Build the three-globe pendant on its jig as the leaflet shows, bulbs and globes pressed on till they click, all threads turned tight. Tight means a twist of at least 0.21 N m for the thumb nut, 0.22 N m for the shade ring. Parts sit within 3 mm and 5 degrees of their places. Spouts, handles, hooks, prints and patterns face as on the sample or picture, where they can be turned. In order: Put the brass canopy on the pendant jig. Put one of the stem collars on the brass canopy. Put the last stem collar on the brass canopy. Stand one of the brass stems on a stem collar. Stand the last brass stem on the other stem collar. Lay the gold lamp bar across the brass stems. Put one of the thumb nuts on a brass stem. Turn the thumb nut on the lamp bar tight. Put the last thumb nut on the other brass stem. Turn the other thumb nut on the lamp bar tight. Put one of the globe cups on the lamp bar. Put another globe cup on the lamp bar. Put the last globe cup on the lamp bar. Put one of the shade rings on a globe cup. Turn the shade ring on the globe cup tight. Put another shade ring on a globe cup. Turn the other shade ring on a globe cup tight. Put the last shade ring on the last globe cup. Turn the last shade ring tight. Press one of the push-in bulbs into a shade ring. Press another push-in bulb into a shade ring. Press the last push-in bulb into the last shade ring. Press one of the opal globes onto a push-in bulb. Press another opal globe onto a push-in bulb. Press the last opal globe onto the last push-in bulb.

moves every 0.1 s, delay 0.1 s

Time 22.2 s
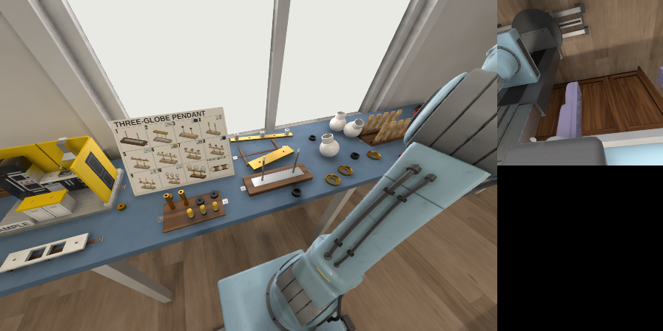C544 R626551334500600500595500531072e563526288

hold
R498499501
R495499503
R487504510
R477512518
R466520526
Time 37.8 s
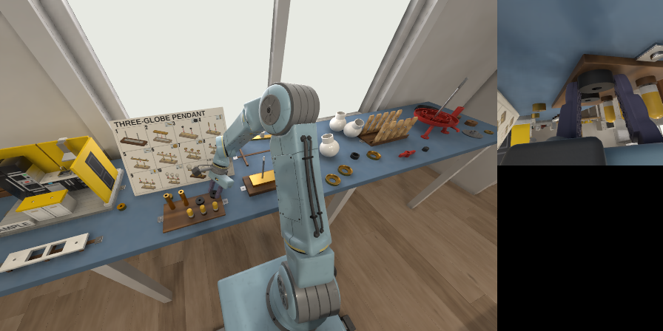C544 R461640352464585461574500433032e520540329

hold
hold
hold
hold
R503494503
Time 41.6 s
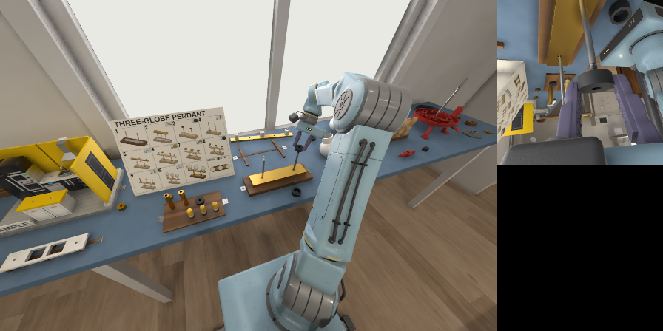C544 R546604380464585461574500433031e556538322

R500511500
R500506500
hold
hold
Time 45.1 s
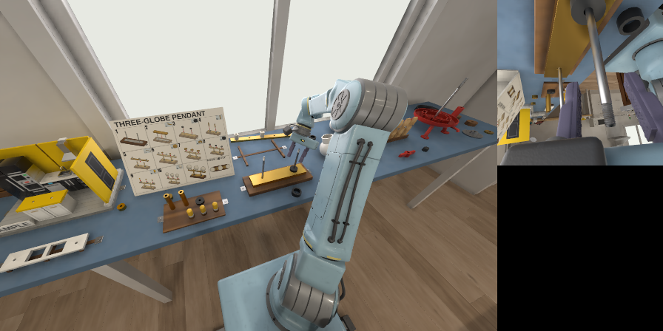C544 R539610374465585460576500435042e551533317

R453481465500495500500
R449487466500495500500
R447494468500495500500
R446499471500495500500
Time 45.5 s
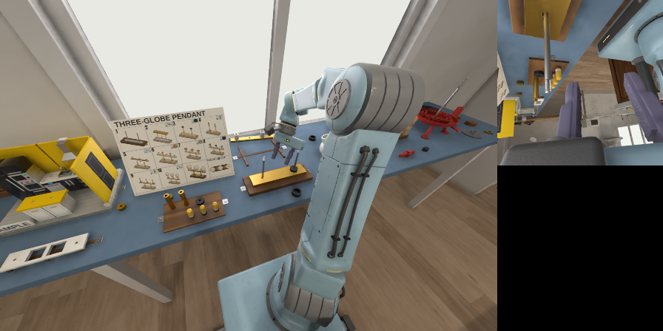C544 R518602359468585458580500440042e541526305

R444504475500495500500
R443509477500495500500
R443514481499495500500e487503507
R443517484499496501500e487506515
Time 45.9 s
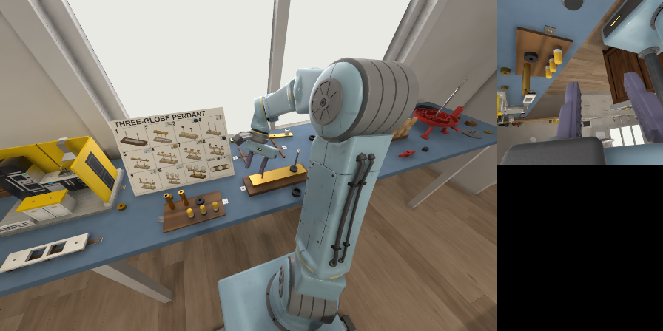C544 R493605348472585456584500446042e533525304

R444522488500496501500e484509522
R444525490500496500500
R445529495500496500500
R447531498500497501500
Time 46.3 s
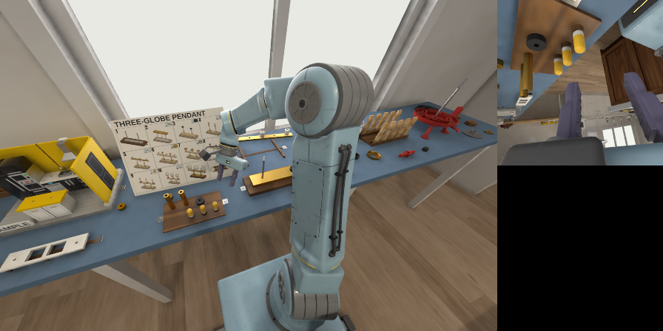C544 R469615343475585453588500452042e525531315

R453533501
R460532502
R473525503501500500500
R485517503
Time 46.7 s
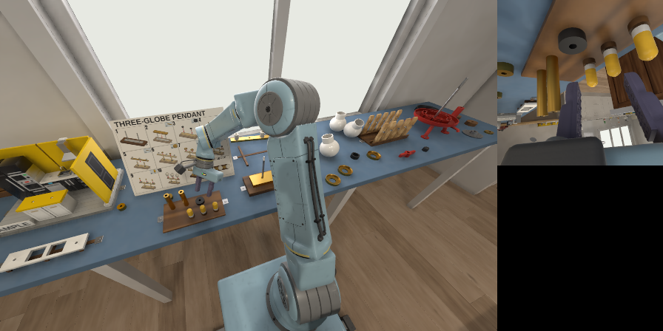C544 R450628343476585453589500454042e514539326

R494508503
R498503502
hold
hold
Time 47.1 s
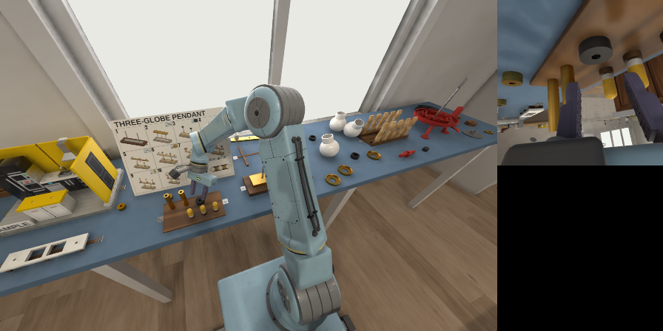C544 R447632344476585453589500454042e512541327

hold
R500504500
R500509500
R500515500499500500500
R500517500
